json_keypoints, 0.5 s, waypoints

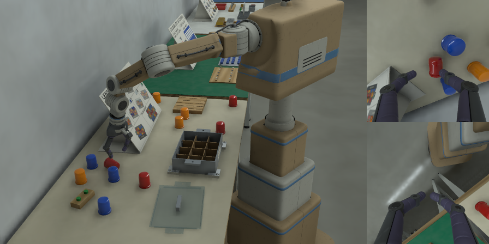R 250 -321 96, 0 1 -100, 21 98 1, 8, tips 0 -13 146, 0 12 146. L 320 630 80, 18 0 -98, -5 100 -1, 48, tips 0 32 146, 0 -32 147. Base. Camera -916 1361 933, 67 -59 -46, -67 -74 -4
{"right": {"points": [249.6, -322.2, 215.8, 246.6, -335.1, 95.7, 252.6, -307.5, 96.0], "thumb": [0.0, -13.0, 146.3], "index": [0.0, 11.8, 146.4]}, "left": {"points": [298.5, 629.3, 198.1, 318.0, 663.4, 79.7, 321.2, 595.7, 80.2], "thumb": [0.0, 32.2, 146.5], "index": [0.0, -32.1, 146.5]}, "base": [0.0, 0.0, 0.000]}

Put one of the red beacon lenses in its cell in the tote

{"right": {"points": [249.4, -322.2, 215.8, 246.4, -335.2, 95.7, 252.5, -307.4, 95.9], "index": [0.0, 11.6, 146.5]}, "left": {"points": [300.0, 648.6, 195.9, 319.0, 685.7, 78.5, 329.2, 619.0, 78.4], "thumb": [0.0, 32.3, 146.4], "index": [0.0, -31.5, 147.0]}, "base": [0.0, -0.1, -0.001]}
